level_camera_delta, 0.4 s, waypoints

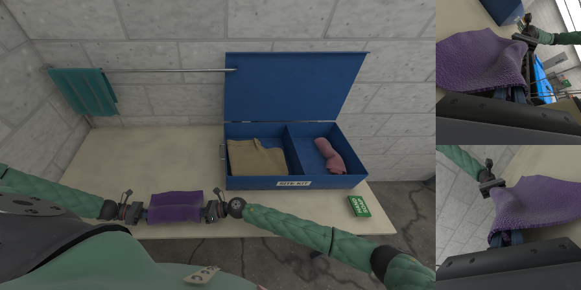R -116 816 303, -96 26 -2, 14 59 80, 12. L -263 817 300, 96 27 2, 18 -59 -79, 10. Base. Head 20 49. Camera 859, 0 76 65, 100 0 0

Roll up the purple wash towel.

R500508492515496493497 L500508493515504508497 B500500500
